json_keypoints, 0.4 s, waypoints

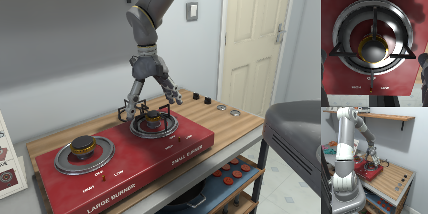R 388 423 977, 2 -1 -100, 50 -86 2, 149, tips 0 -89 177, 30 94 176, 0 83 180, -30 95 177. Base. Camera -275 455 1289, 90 -8 -43, -12 -99 -6
{"arm": {"points": [386.3, 424.6, 1096.8, 345.8, 496.3, 975.2, 431.0, 350.0, 978.4], "thumb": [0.0, -89.4, 176.7], "index": [30.3, 94.1, 176.1], "middle": [0.0, 83.3, 180.5], "ring": [-30.3, 94.9, 176.6]}, "base": [0.0, 0.0, 0.000]}

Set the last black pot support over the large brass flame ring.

{"arm": {"points": [457.7, 448.8, 1106.7, 417.1, 522.0, 985.0, 502.5, 372.4, 988.5], "thumb": [0.0, -92.2, 175.7], "index": [30.3, 119.4, 161.4], "middle": [0.0, 88.9, 178.5], "ring": [-30.3, 117.2, 163.5]}}
